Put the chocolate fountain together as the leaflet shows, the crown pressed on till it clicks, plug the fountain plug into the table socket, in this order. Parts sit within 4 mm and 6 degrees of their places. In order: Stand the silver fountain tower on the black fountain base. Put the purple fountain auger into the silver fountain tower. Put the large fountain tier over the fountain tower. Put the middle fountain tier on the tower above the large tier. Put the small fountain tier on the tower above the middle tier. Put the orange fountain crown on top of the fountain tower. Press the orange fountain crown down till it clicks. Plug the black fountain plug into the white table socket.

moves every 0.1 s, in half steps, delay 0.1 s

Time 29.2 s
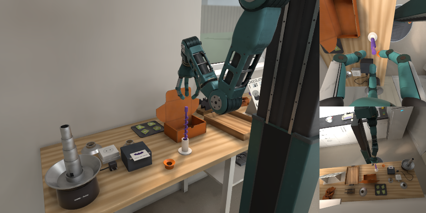C522 R533579481500600500500500400038t500473652i524514653m477513652e558565421

R495522496
R492544491
R494554489
R497554492502500501500t500503500i497498500m502499500
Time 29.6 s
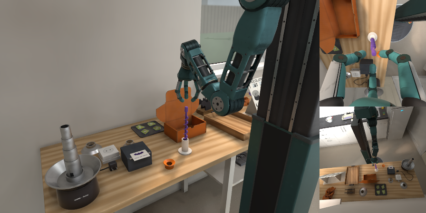C522 R532584480500600500501500400038t500473652i524514653m477513652e560566418

R498546496t500505500i496497500m504498500
R498534499t500501500i499499500m501499500
R500518500t500508497i490494496m510494496
R500506500t500502500i498499500m502499500
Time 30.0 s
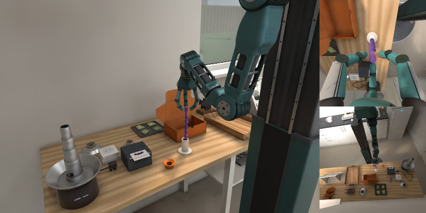C522 R532593479500600500500500400031t500476652i521512653m479512652e563567413

Rt500509497i489494495m511494495
Rt500516493i481489489m519489489
R500500500t500498501i503502501m497502501
Rt500493503i508505504m492505504
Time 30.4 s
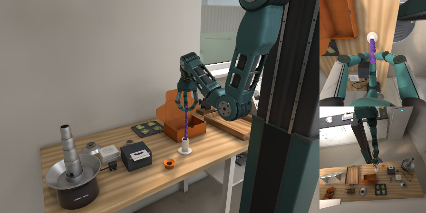C522 R532594479500600500501500400012t500484650i512507649m488507648e563567412

Rt500491504i510506505m490506505
Rt500501500i498499500m502499500
Rt500501500i501500500m499500500
Rt500506500i495497500m504497500
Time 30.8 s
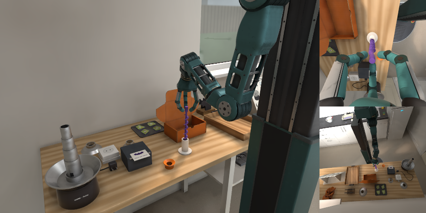C522 R532594479500600500501500400028t500477653i519511653m481511653e563567412

Rm503498501
Rt500505500
Rt500506500i495497500m504497500
Rt500506500i495497500m505497500
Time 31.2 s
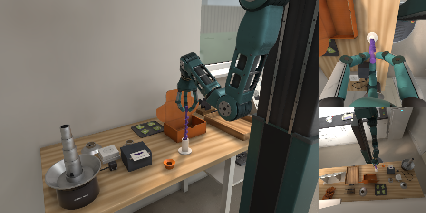C522 R532594479500600500500500400017t500483653i515509653m485509653e563567412

Rt500505500i495497500m505497500
Rt500505498i494496497m506497497
Rt500512493i484491490m516491490
Rt500520487i475486481m524486481
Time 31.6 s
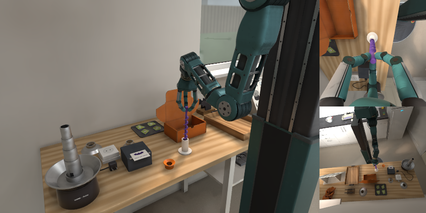C522 R532594479500600500500500400012t500487654i513507654m487507654e563567412

Rt500521486i473485479m526485480
Rt500520487i474485480
Rt500520488i475485481m525486482
hold
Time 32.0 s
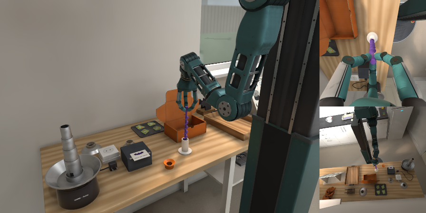C522 R532594479500600500501500400009t500488652i511507652m489507652e563567412

hold
R500474500
R500450500
R500436500
R500432500
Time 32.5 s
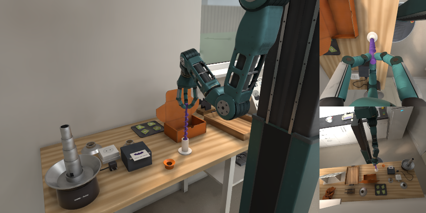C522 R532589479500600500501500400009t500488652i511507652m489507652e562567414

R500428500
R496430502500498500500
R476432503500490500500
R452438506498480499500
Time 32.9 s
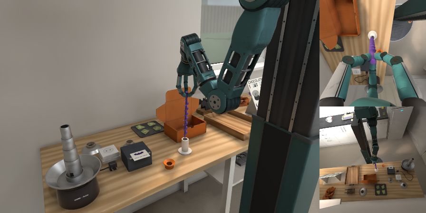C522 R531574479499600501501501400009t500488652i512507652m489507652e557564423

R427450508498472499500
R407462507498470499500
R398468502500472500500
R399468495500474500500
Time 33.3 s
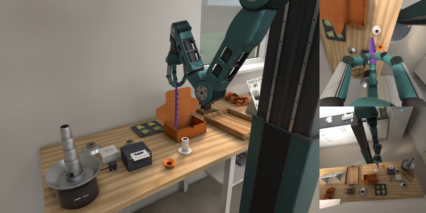C522 R520564481500600500517500401009t500488652i512507652m489507652e545558432

R401464489500476503500
R404462483500478503500
R405460479499480502500
R407458476500480500500
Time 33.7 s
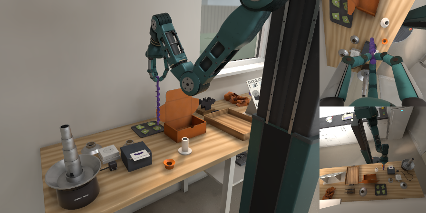C522 R498557479500600500535500406009t500488652i512507652m489507652e532550435

R410456470502480501500
R412454464500482503500
R415450461499484502500
R418450458500484500500
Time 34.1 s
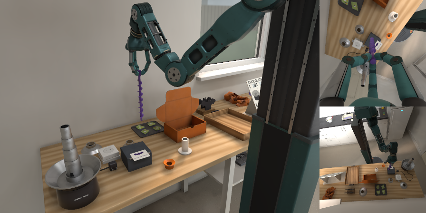C522 R476546472500600500550500413009t500488652i511507652m489507652e518540435

R421450453502484501500
R423450449500484503500
R426448444499484502500
R429448441500486500500
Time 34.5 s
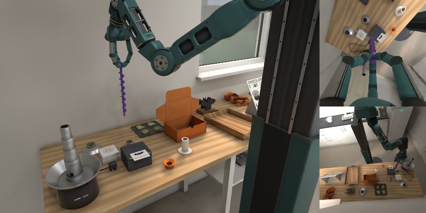C522 R458536463500600500560500420009t500488652i511507652m489507652e506529431

R432448438500486500500
R434450435499486502500
R437452432500486503500
R438454428502486501500
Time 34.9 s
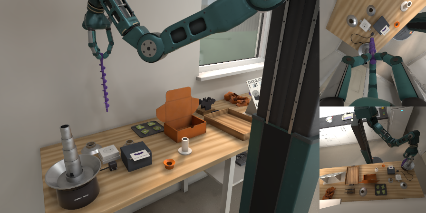C522 R443525449501600500568499427009t500488652i512507652m489507652e496517424

R442456423500486500500
R443460419499486502500
R447468415499486502500
R448478413502486501500
